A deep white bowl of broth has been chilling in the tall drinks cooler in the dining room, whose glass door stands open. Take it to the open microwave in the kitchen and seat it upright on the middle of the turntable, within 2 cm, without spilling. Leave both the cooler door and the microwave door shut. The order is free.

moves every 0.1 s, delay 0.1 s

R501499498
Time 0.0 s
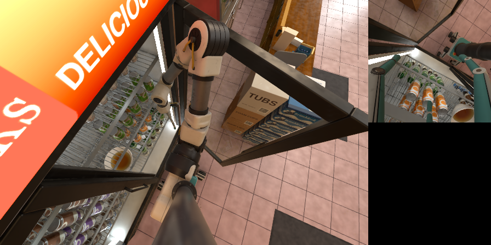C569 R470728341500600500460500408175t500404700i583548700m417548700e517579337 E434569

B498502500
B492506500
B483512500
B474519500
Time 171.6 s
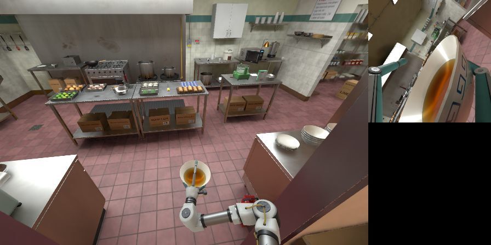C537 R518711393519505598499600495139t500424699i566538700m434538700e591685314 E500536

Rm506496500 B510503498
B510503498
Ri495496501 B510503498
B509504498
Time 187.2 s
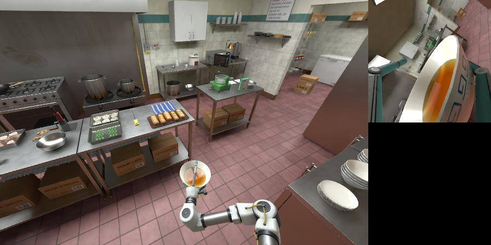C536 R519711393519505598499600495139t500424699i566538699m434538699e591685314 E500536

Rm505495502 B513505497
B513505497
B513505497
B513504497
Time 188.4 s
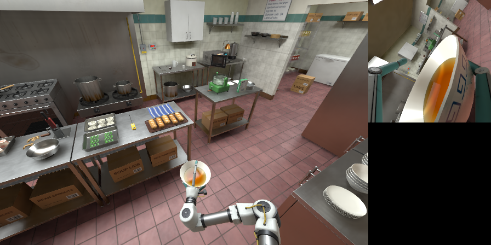C537 R519711393519505598499600495139t500424699i566538699m434538700e591685314 E500536

B511504497
B511504498
B511504498
B510504498
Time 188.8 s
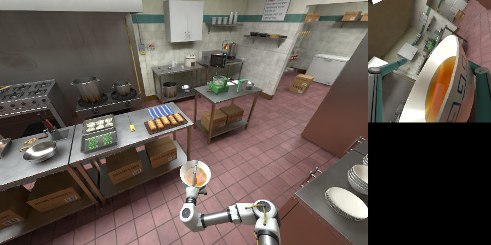C537 R518711393519505598499600495139t500424699i566538699m434538700e591685314 E500536

B510503498
B510503498
B510503498
B509504498
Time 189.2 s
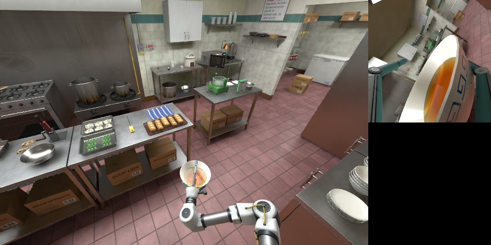C537 R518711393519505598499600495139t500424699i566538699m434538700e591685314 E500536

Rm505497501 B509504498
B509504498
B509503498
B509503498
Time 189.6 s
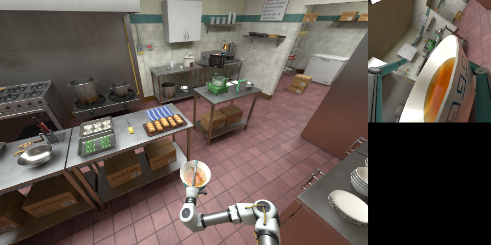C537 R518711393519505598499600495139t500424699i566538699m434538699e591685314 E500536

B509503498
B508503498
B508503498
Rm505496501 B508503498
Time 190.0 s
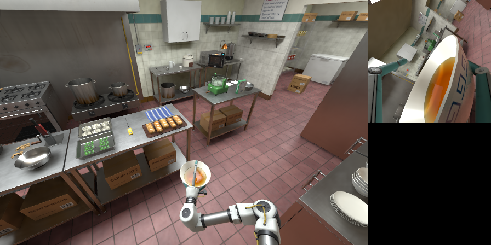C537 R518711393519505598499600495139t500424699i566538699m434539699e591685314 E500536

B507502498
Rm504495501 B507502499
B507502499
B507503498
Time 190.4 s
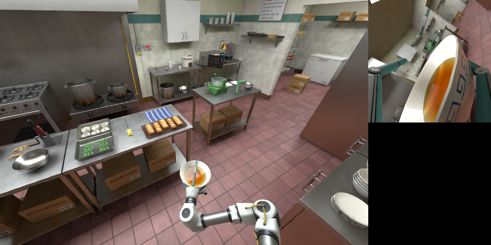C536 R518711393519505598499600495139t500424699i566538699m434538699e591685314 E500536

Rm505496501 B506503498
B506502499
B506502499
B506502499
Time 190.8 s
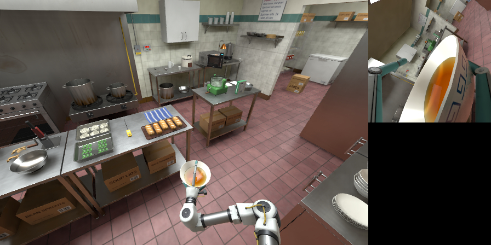C536 R519711393519505598499600495139t500424699i566538699m434538699e591685314 E500536

B506502499
Ri496497501 B505502499
B505502499
B505502499
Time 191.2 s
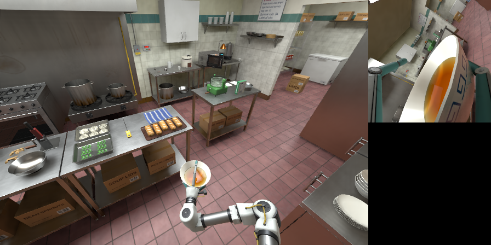C537 R518711393519505598499600495139t500424699i566538699m434538699e591685314 E500536

B505502499
B504501499
B504501499
B503501499
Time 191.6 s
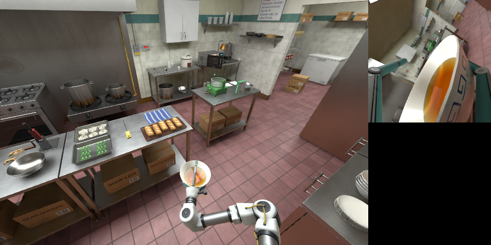C537 R519711393519505598499600495139t500424699i566538699m434538699e591685314 E500536

B503501499
B503501499
B503501499
B503501500
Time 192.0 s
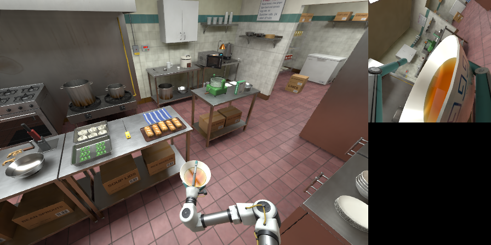C537 R518711393519505598499600495139t500424699i566538699m434538699e591685314 E500536

B503501500
hold
Ri496496502 B501501499
B502501499
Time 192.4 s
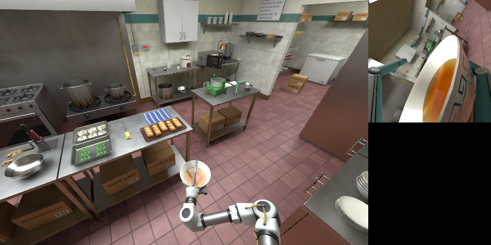C537 R518711393519505598499600495139t500424699i566538699m434538699e591685314 E500536

hold
hold
Ri495496501 B501500500
Rm505496501
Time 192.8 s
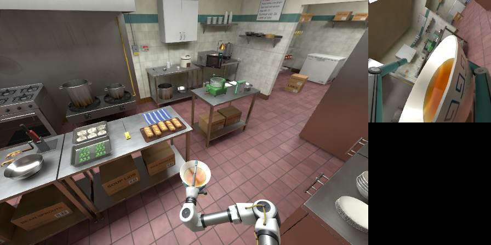C537 R518711393519505598499600495140t500424699i567538700m434538699e591685314 E500536

hold
hold
hold
R499499499500500500500i495496500
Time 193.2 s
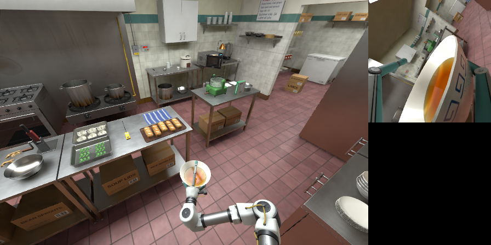C536 R518711393519505598499600495140t500424699i566538700m434538699e591685314 E500536

R499499499
Rm506496501
B501500500
B503499499
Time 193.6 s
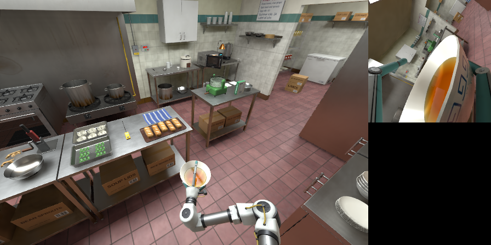C537 R519711393519504598499600496139t500424699i566538699m434538699e591685314 E500536

B504498499
Rm505496501 B505498499
B507498499
Ri495496502 B508498498
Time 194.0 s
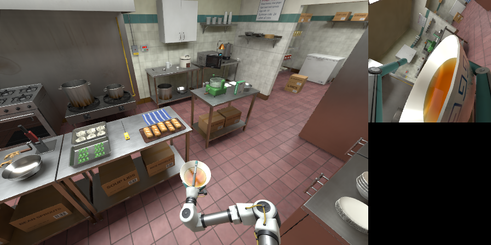C536 R519711393519504598499600496139t500424699i566538699m435538699e591685314 E500536

B508497498
B509497498
Rm504496501 B510497498
B510497497
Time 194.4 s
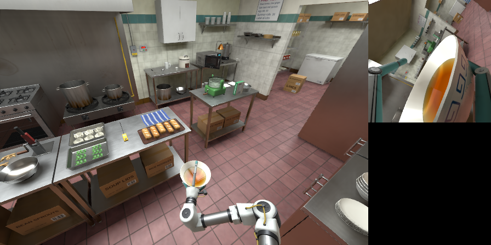C536 R519711393519504598499600496139t500424699i566538699m434538699e591685314 E500536

B510497497
B510497498
B509497498
B509497498
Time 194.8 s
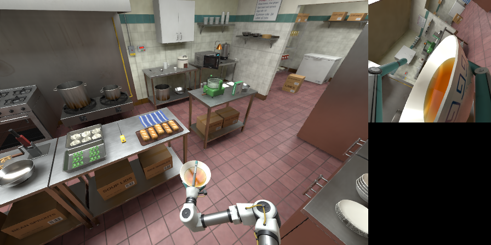C537 R519711393519505598499600496139t500424699i566538700m434538699e591685314 E500536

B508497498
B507497498
Rm505496502 B506498499
B506498499
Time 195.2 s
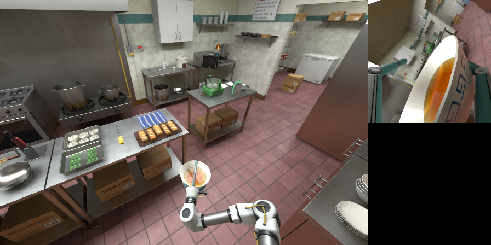C537 R519711393519505598499600496140t500424699i566538700m434538699e591685314 E500536

Rm505495502 B505499499
hold
B501500500
Rm506495501
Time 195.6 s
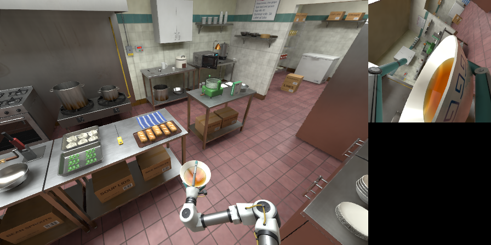C537 R518711393519505598499600496140t500424699i566538700m433538700e591685314 E500536

B502499499
B503499499
B504498499
B505498499
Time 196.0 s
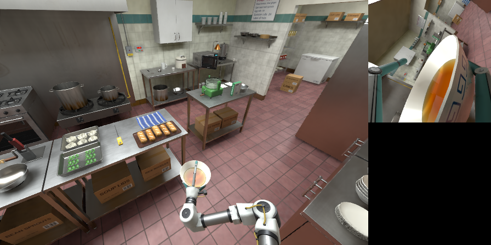C537 R519711393519505598499600496139t500424699i566538700m434538700e591685314 E500536

B507498498
Rm506496500 B508498498
B509497498
B509497498
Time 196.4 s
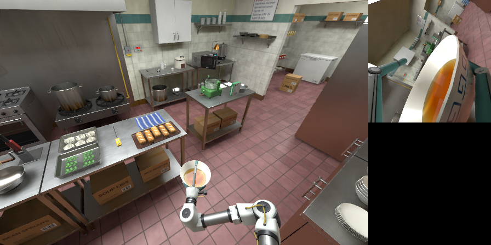C537 R519711393519505598499600496139t500424699i566538700m434538699e591685314 E500536

Rm505496501 B509497498
B510497498
B510497498
Ri494496501 B510497498
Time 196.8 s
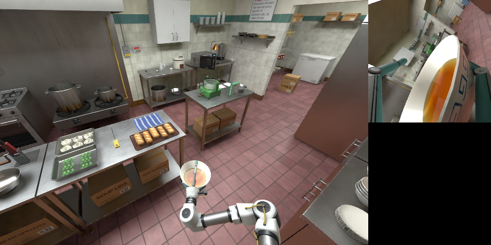C536 R519711393519504598499600496139t500424699i566538700m434538699e591685314 E500536

Rm505496502 B509497498
B509497498
Rm505496502 B508497498
B507497498
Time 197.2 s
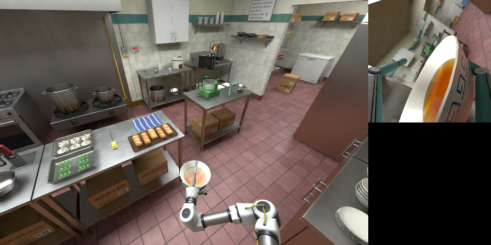C537 R519711393519505598499600496139t500424699i565538700m434538699e591685314 E500536

B506498498
Ri496496500 B505499499
Rm506495501 B503499499
Ri496496501
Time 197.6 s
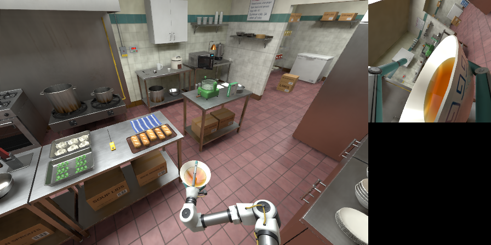C537 R518711393519505598499600496139t500424699i566538699m434538700e591685314 E500536

hold
B501500500
Rm505496501 B503499500
B504499499
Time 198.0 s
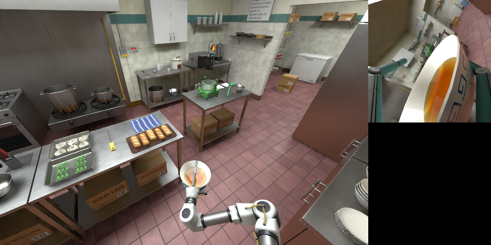C536 R518711393519504598499600496139t500424699i566538699m434538700e591685314 E500536

B505498499
Ri495496502 B506498499
B507498498
B508497498
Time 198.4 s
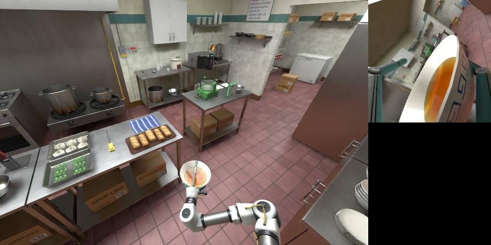C536 R519711393519504598499600496139t500424699i566538699m434538700e591685314 E500536

B509497498
Ri494496501 B510497498
B510497498
B510497498
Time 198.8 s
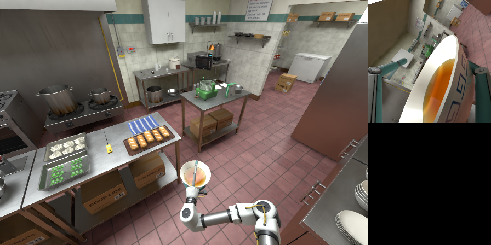C537 R519711393519505598499600496139t500424699i566538700m434538699e591685314 E500536

Rm505496501 B510497498
B510497497
B509497497
B508497498
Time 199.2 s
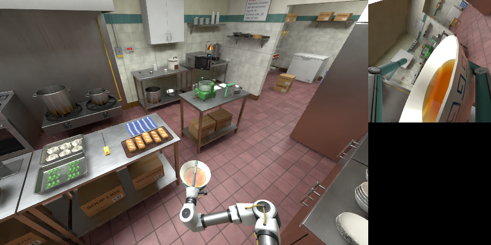C537 R519711393519505598499600496139t500424699i566538699m434538699e591685314 E500536

B507497499
B507498499
Ri495496501 B506498499
B505499499
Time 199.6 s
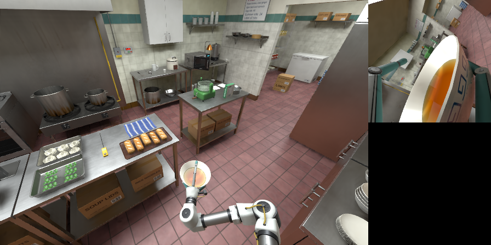C537 R518711393519505598499600496139t500424699i566538699m434538699e591685314 E500536

B503499499
hold
hold
Ri496496501 B501499500
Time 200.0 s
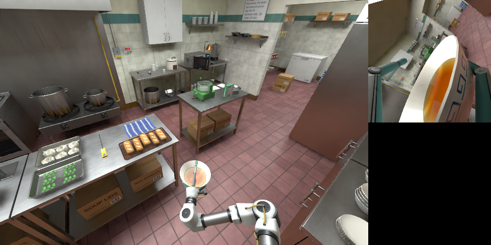C537 R519711393519505598499600496139t500424699i566538699m434538699e591685314 E500536

B503499499
Ri496497501 B504499499
B505498499
Rm505495501 B507498499
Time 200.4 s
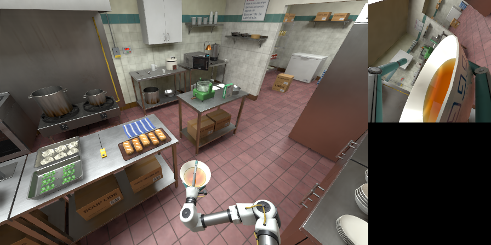C537 R519711393519505598499600496139t500424699i566538699m434538699e591685314 E500536

B508498498
B508497498
B509497498
B510497498
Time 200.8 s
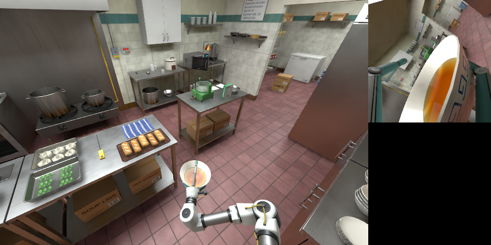C537 R519711393519504598499600496139t500424699i566538699m434538699e591685314 E500536

B510497497
Rm505496501 B510497497
B510497498
B509497498
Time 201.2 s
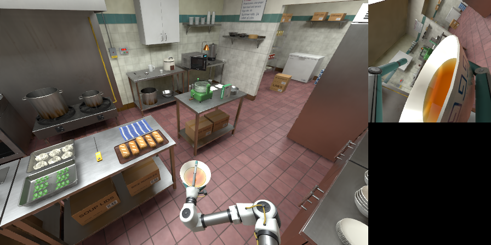C536 R519711393519504598499600496139t500424699i566538699m434538699e591685314 E500536

B508497498
B508497498
B507497498
Rm505497501 B506498499
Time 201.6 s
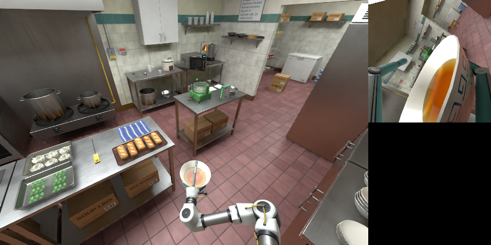C536 R519711393519504598499600496139t500424699i566538699m434538699e591685314 E500536

B505499499
B504499499
hold
hold
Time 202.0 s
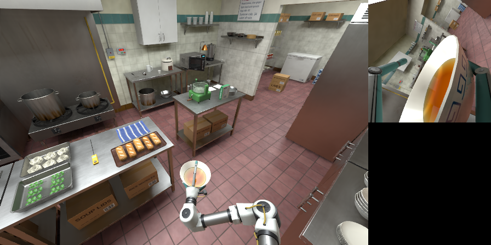C537 R519711393519505598499600496139t500424699i566538699m434539699e591685314 E500536

B501500500
B502499500
B504499499
Rm505495501 B505498499
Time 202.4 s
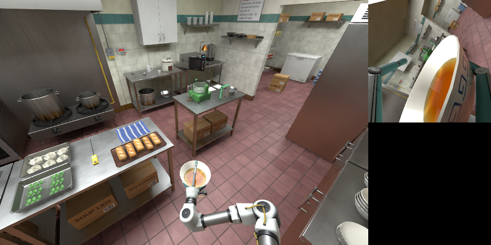C537 R519711393519505598499600496139t500424699i566538699m434539699e591685314 E500536

Rm505495502 B506498498
B507497498
Ri496496501 B508497498
B509497498
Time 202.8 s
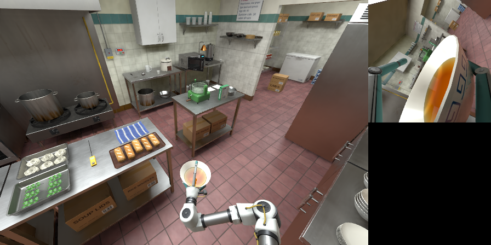C536 R519711393519504598499600496140t500424699i566538699m434538700e591685314 E500536

B509497498
B510497498
B510497498
Rm506496501 B510497498
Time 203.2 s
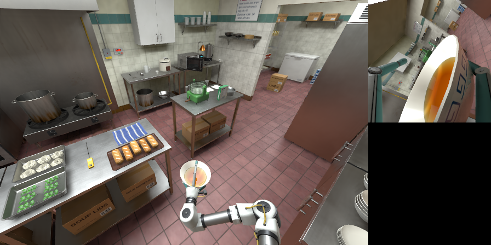C536 R519711393519504598499600496140t500424699i566538699m434538700e591685314 E500536

B510497498
B509497498
B508497498
B508497498
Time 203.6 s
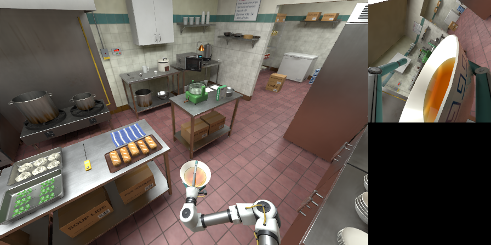C537 R519711393519505598499600496139t500424699i566538699m434538700e591685314 E500536

Rm505496500 B507498498
Ri495496502 B506498498
B505499499
B503499499
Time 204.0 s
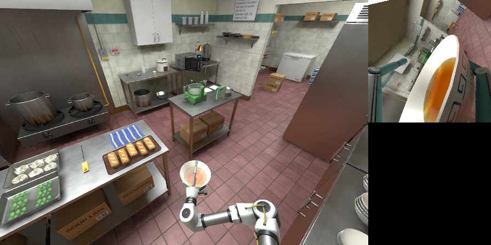C537 R519711393519504598499600496139t500424699i567538700m435538699e591685314 E500536

B502500500
hold
B501500500
Rm505495502 B502499499
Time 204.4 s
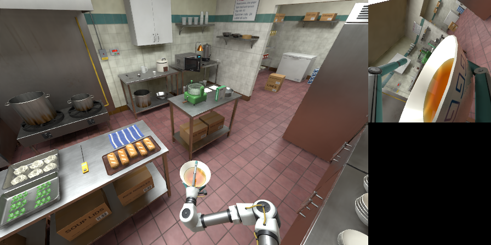C537 R518711393519505598499600496140t500424699i566538700m434538699e591685314 E500536

B503498499
Ri494496501 B505498499
B506498499
Ri495496500 B507498498
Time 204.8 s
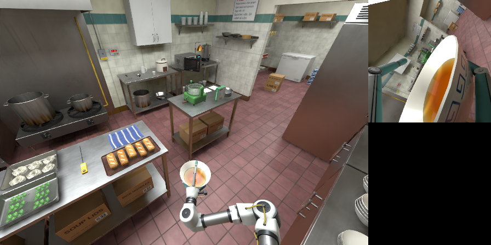C536 R519711393519504598499600496139t500424699i566538700m434538699e591685314 E500536

B508497498
B509497498
Ri495497501 B510497498
B510497498
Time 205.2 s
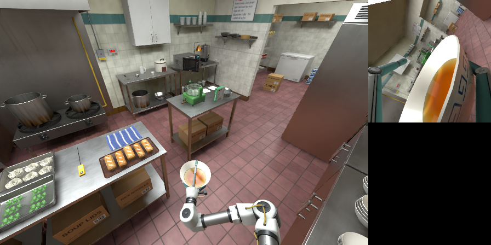C537 R519711393519505598499600496139t500424699i566538699m434538700e591685314 E500536

B510497497
B510497497
B510497498
Rm506496501 B509497498
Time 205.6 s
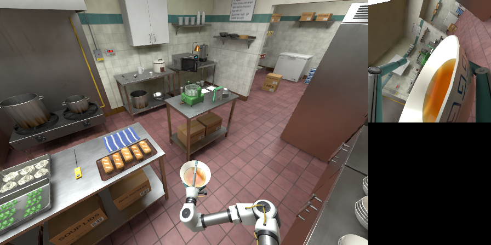C536 R519711393519504598499600496139t500424699i566538699m434538700e591685314 E500536

B508497498
Ri496496502 B508497498
B507498499
B506498499
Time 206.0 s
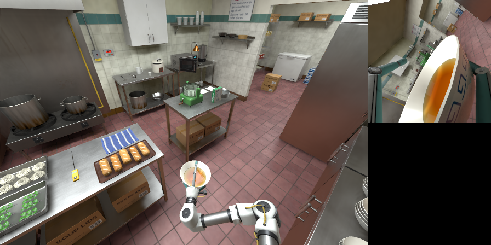C536 R519711393519504598499600496140t500424699i566539699m434538700e591685314 E500536

B504499499
B503499499
hold
hold
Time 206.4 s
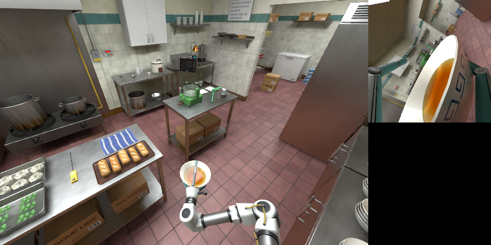C537 R518711393519505598499600496140t500424699i567539700m434538699e591685314 E500536

Ri494495501 B501499500
B503499499
B504499499
B505499499
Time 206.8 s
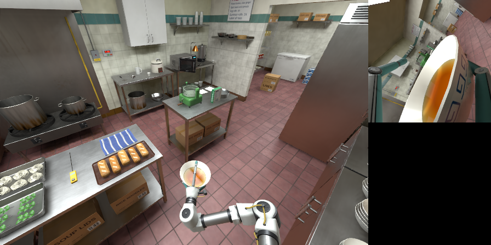C536 R519711393519504598499600496139t500424699i566538700m434538699e591685314 E500536

B506498499
B507497498
B508497498
B509497498
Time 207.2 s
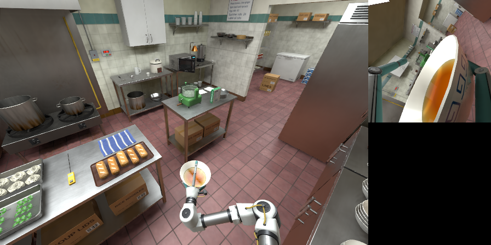C537 R519711393519505598499600496139t500424699i566537700m434538699e591685314 E500536

Ri495497501 B510497498
Rm505496501 B510497498
B510497498
B510497497
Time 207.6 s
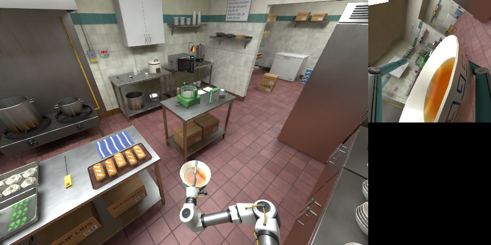C537 R519711393519505598499600496139t500424699i566538699m434538699e591685314 E500536

B510497497
B509497498
Rm505495501 B508497498
B507497498
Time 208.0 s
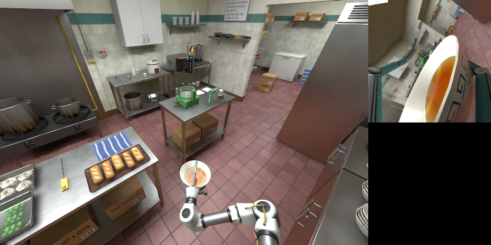C537 R519711393519505598499600496139t500424699i566538699m434538699e591685314 E500536

B507498499
B506498499
B504499499
B503499499
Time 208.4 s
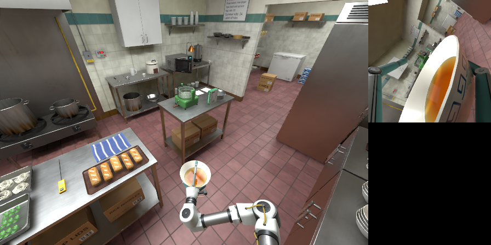C537 R519711393519505598499600496139t500424699i566538699m434538699e591685314 E500536

Rm505496501
hold
B501500500
B503499500
